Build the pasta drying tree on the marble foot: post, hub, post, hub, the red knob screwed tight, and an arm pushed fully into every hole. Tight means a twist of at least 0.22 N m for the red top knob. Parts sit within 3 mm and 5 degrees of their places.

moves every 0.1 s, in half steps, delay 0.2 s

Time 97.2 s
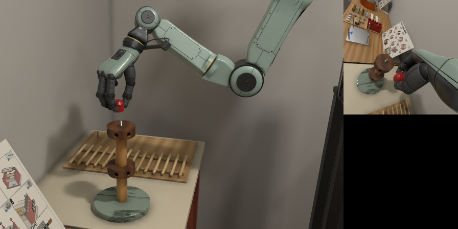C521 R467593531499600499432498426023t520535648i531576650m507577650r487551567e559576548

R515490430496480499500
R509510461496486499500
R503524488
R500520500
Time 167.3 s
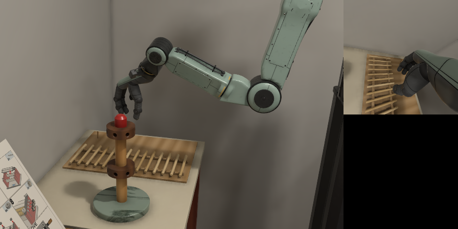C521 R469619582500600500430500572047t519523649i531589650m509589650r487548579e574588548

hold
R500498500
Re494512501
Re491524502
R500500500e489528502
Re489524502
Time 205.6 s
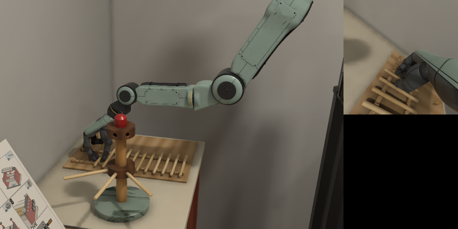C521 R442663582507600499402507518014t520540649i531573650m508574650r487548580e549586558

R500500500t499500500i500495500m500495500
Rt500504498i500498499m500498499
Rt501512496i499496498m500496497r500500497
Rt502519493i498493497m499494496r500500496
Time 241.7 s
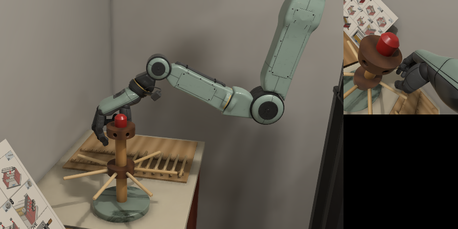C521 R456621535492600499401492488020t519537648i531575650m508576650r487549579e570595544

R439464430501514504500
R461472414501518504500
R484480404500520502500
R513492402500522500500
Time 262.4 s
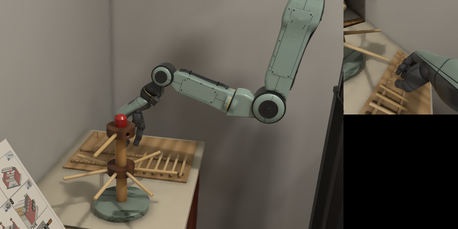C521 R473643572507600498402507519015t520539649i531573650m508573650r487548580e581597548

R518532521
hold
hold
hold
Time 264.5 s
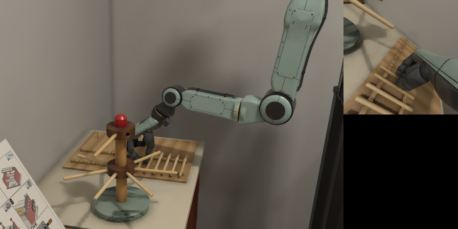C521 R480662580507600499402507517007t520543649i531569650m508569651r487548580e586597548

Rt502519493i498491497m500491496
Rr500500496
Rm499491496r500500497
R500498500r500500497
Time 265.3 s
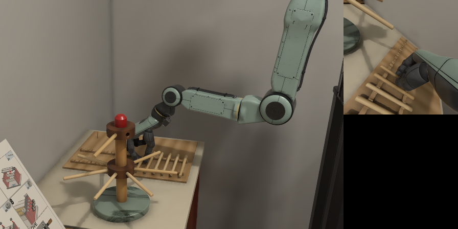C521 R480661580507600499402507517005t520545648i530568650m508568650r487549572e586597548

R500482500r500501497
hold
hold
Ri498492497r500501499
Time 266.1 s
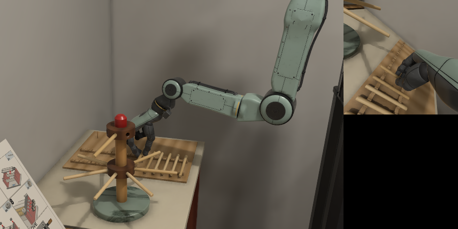C521 R480655579507600499402507517005t520545648i531568650m508568650r487551567e586597548

R510428441499486504500
R516426432499484504500
R522430427499482504500
R526434426499482506500
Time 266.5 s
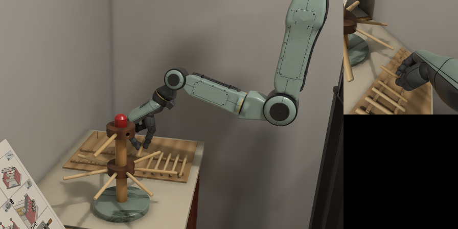C521 R481641569504600500400504508005t520545648i531568650m508568650r487551567e591598545

R531438423497482505500
R531442421497480503500
R532446417497480503500
R531450415497480503500
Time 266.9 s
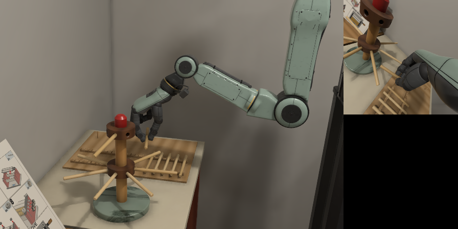C521 R487626553500600500400500494005t520545648i531568650m508568650r487551567e597598544

R531452413498480501500
R528456410498480501500
R522462407496478499500
R515466405496478499500
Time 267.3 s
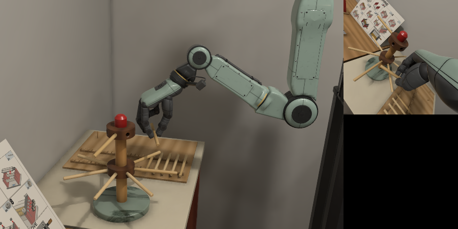C521 R493616537497600500402497481005t520545648i531568650m508568650r487551567e601597544

R507468403498478500500
R495472400498476500500
R485478400498476501500
R471484405498478501500
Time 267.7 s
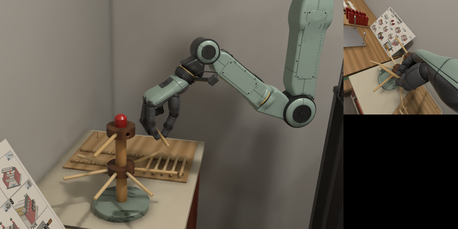C521 R497608513497600499407496464005t520545648i531568650m508568650r487551567e594598544

R459490412498478501500
R458498436498480501500
R464502462498486501500
R479502483
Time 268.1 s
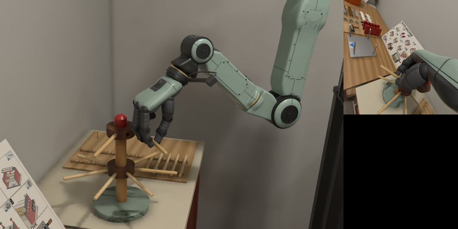C521 R490605494496600498414495449005t520545648i531568650m508568650r487551567e581597539

R493500496498498501500
hold
hold
R497502505498498500500
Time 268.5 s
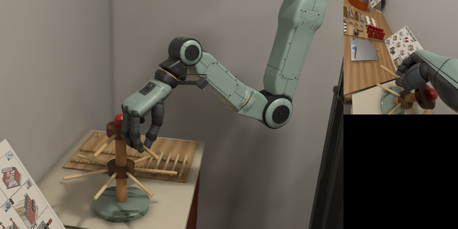C521 R486605490495600497417495445005t520545648i531568650m508568650r487551567e579596538

R493500513496496499500
R489500518
R489500520
R487500521
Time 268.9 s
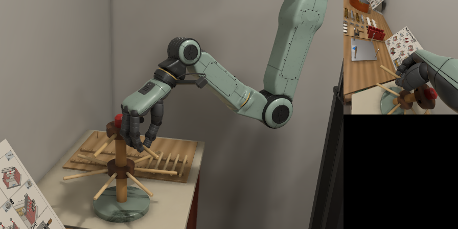C521 R485605492496600495418494444005t520545648i531568650m508568650r487551567e578596539

R484500523
R488500518
R491502512
hold
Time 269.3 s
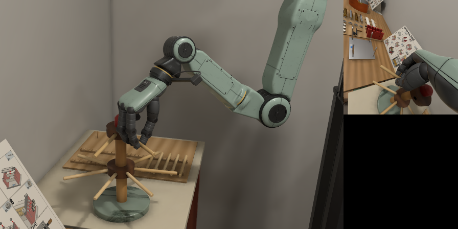C521 R482605497496600495418494444005t520545648i531568650m508568650r487551567e577596540

R500500502
hold
hold
Rt502513496i499493498m499493498
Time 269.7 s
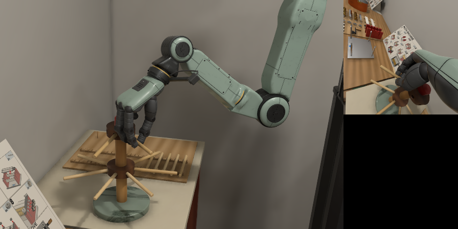C521 R482606498496600495418494444005t520545648i531568650m508568650r487551567e577596540

Rt500504499i500498499m500498499
Rt500499500i499500500m500500499
Ri500501500m500501500
Ri500501500m500501500
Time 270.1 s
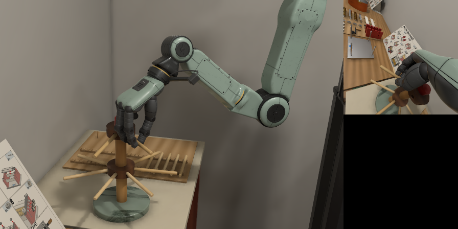C521 R482606498496600495418494444007t520543648i531569650m508569650r487551567e577596540

Rt500500499i500501500m500501500
Rt500497500i500503500m500503500
Rt500495500i500504500m500504500
Rt500497500r500499502
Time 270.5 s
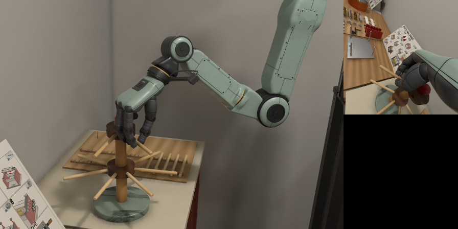C521 R481606498496600495418494444010t520542648i531571650m508571650r487551567e577596540

Rt500498500m500502500r500498506
Rr500497508
Rr500498508
Rt499499501r500499506
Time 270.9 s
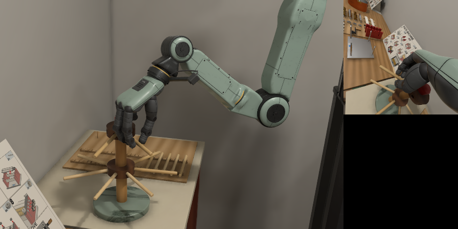C521 R481606498496600495418494444017t520538648i531574650m508574650r487549573e577596540

hold
hold
R501478502t500501500i500499500m500499500r500500501
R506458508500502500500t500502500
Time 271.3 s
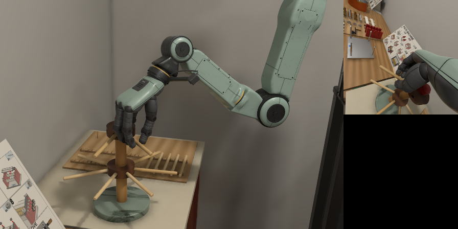C521 R482606498496600495418494444018t519537649i531574650m508575650r487548579e577596540

R521456534500508498500
R532466563500514498500
R538486583500518498500
R533510592500520498500
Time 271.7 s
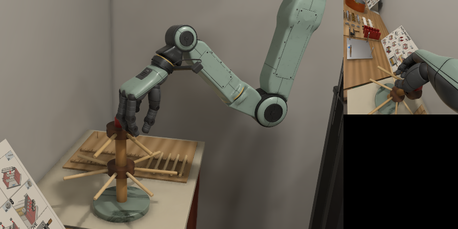C521 R484598503496600495415494447016t520539649i531573650m508574650r487548579e575596540

R525530594500520498500
R517544592502522499500
R510554589502522499500
R506562586502522499500
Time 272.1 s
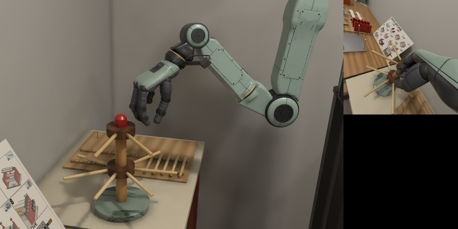C521 R491602525496600495408494462015t519539649i531573650m508574650r487548579e589597544

R503566583503522497500
R499568580503522497500
R496572577503524497500
R492574576503524495500
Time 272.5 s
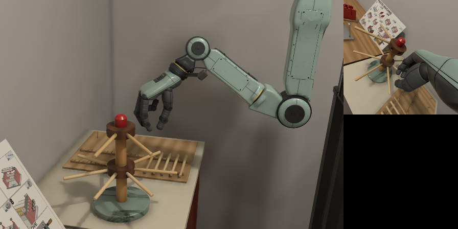C521 R492616544497600496403496478015t519539649i531573650m508574650r487548579e598598544

R490576574504524493500
R490576574503522495500
R489578571503522495500
R489578569504524493500
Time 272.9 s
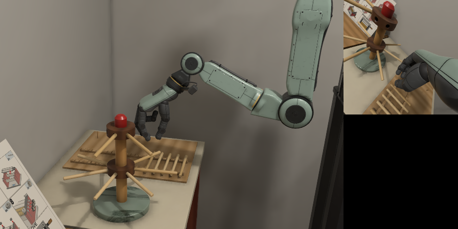C521 R490632560501600497400501495015t519539649i531573650m508574650r487548580e598598543

R490578568503524495500
R489576563505520495500
R490564549505516497500
R494548532502514499500
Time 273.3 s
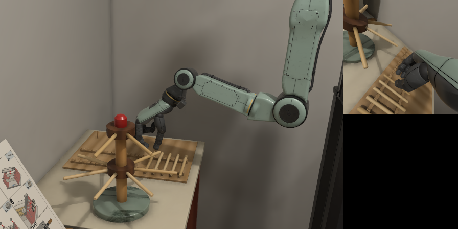C521 R488647573505600498401506510015t519539649i531573650m508574650r487548580e595598544

R498524516
R499508504
hold
hold
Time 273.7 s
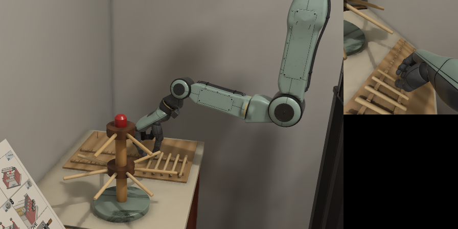C521 R487655579507600498402507517015t519539649i531573650m508574650r487548580e592598545

R502518500
R504534501
R501536502502502500500
R500528502
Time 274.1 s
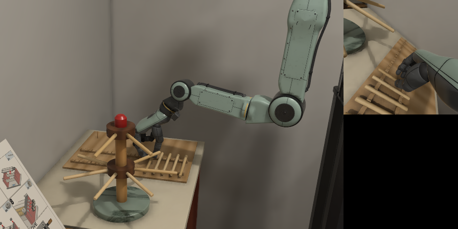C521 R487658579507600499402507517015t519539649i531573650m508574650r487548580e593598545

R500516500500500500500
Rt500499500
hold
Rt500498500
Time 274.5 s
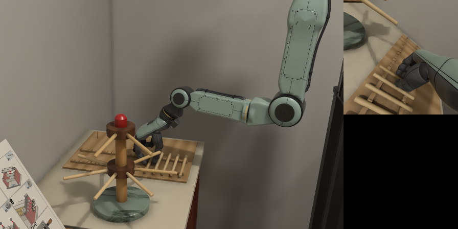C521 R487663579507600499402507518014t519540649i531573650m508574650r487548580e593598545

Rt500501500i500498500m500498500
Rt500504500i500494500m500495500
Rm500495500
Rt500505500i500494500m500494500
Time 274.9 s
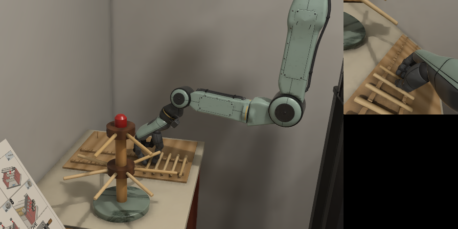C521 R487663579507600499402507518013t520541649i531572650m508572650r487548580e593598545

R500500500t500501500i500498500m500499500
Rt501508497i499496498m499497498r500501499
Rt501515495i498493497m499494497r500500497
Rt502520493i498490496m499491496r500500496
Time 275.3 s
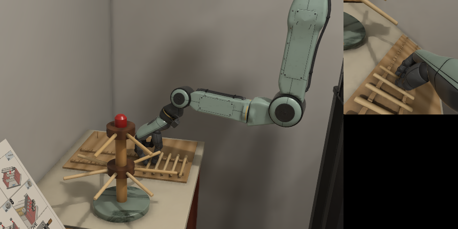C521 R487663579507600499402507518007t520543649i531568651m508569650r487548579e593598545

hold
Rr500500497
R500498500m500491496r500500497
R500486500r500500497
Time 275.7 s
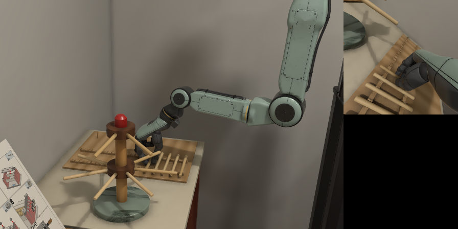C521 R487663579507600499402507518005t519544648i531568650m508568650r487548575e593598545

R500472500r500501497
R500466500r500501497
R500472500
R500484500r500501497
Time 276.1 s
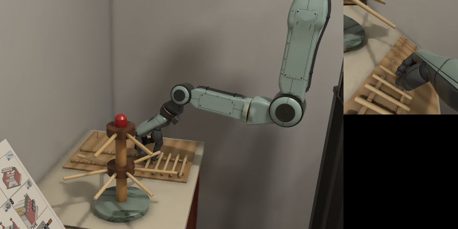C521 R488658579507600499402507518005t520544648i531567650m509568650r487549571e593598545

hold
hold
Rr500502499
R498496500
R499474498503506503500
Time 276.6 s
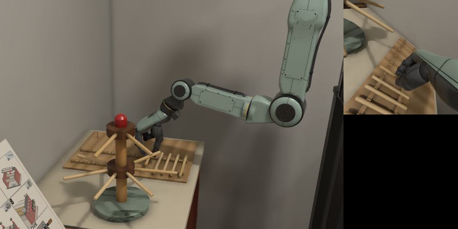C521 R488656579507600499402507518005t520544648i531567650m509568650r487550568e593598545

R498450493505514505500
R488430481508522508500
R478418470510526511500
R465418459509528513500
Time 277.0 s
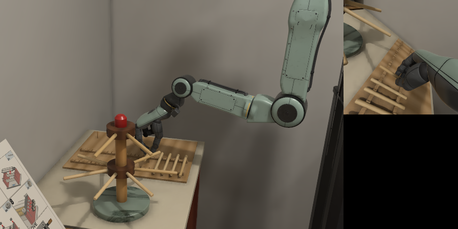C521 R487648578504600501403503525005t520544648i531567650m509568650r487552567e595598544

R452426449509528513500
R442434443510526511500
R438442440510526511500
R437448438508524510500
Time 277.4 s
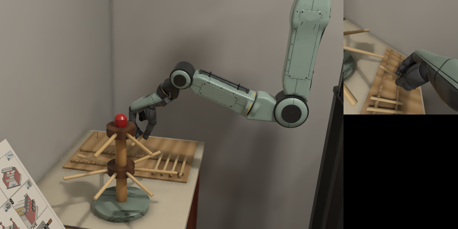C521 R479633570496600508410493543005t520544648i531567650m509568650r487552567e593598544

R436452433508524510500
R434454431508524510500
R435458429508522508500
R438462425508522508500
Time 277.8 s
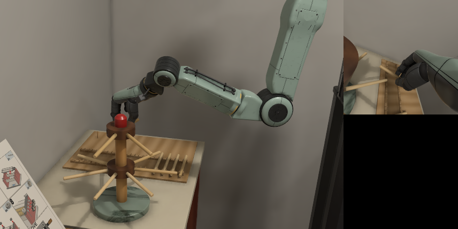C521 R464619555489598517423481560005t520544648i531567650m509568650r487552567e574595541

R441464422508524510500
R443466419508524510500
R448468416508524510500
R455474413508524510500
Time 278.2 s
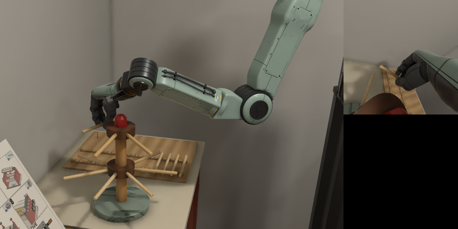C521 R451612541487596525434473570005t520544648i531567650m509568650r487552567e560591533

R464478411506524510500
R476484412506524508500
R487490417506522508500
R499496428506518508500
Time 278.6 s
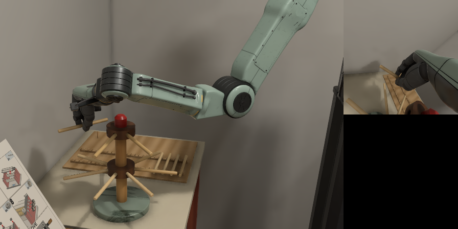C521 R441605520485593534454463580005t520544648i531567650m509568650r487552567e541577515

R512502443504516507500
R515506464503512505500
R508504485
hold
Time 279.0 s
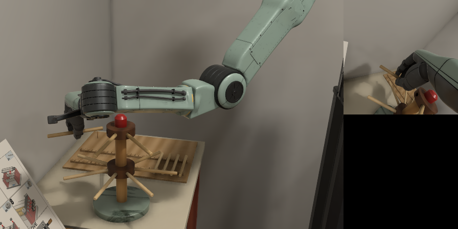C521 R441605506485590540466457584005t520544648i531567650m509568650r487552567e536570506

hold
hold
R508500502
R513500505500502502500
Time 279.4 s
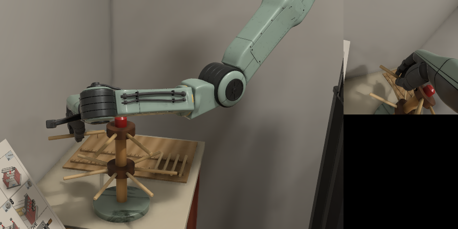C521 R442605504485590541469456584005t520544648i531567650m509568650r487552567e535569504

R519500507
R520500509500500500500
R524502510
R525502508
